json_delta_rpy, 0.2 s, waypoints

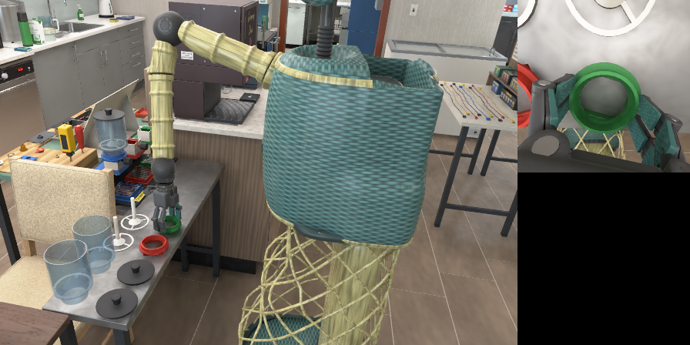R 558 -135 28, -1 1 -100, -34 -94 0, 85. Base. Camera 126 1157 952, 6 -88 -46, -99 -10 4

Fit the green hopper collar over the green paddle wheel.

{"arm": {"position": {"x": 1.1, "y": -3.3, "z": 18.2}, "rotation": {"roll": -0.2, "pitch": 0.1, "yaw": 0.2}, "grip": 0.67}}
